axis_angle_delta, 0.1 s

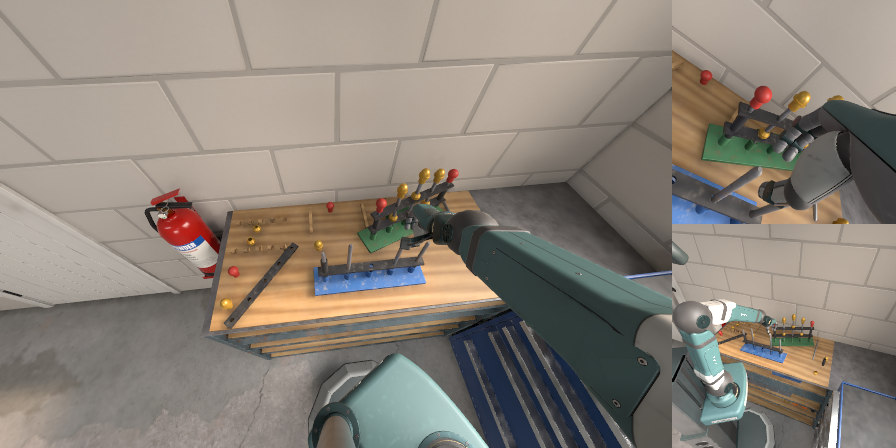R 334 369 269, 2 7 -100, 65 76 6, 36, tips 15 22 125, 24 72 125, 6 72 126. Base. Head 53 54. Camera -17 231 763, 35 47 -81, 80 -60 0

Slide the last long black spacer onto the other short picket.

position: 5.5 -2.6 -1.6; rotation: 0.13 0.09 -0.99 9.6; gripper: 3.6; thumb: 0.0 0.0 0.0; index: 0.0 0.1 0.0; middle: 0.0 0.0 0.0
base: 0.0 0.0 0.0
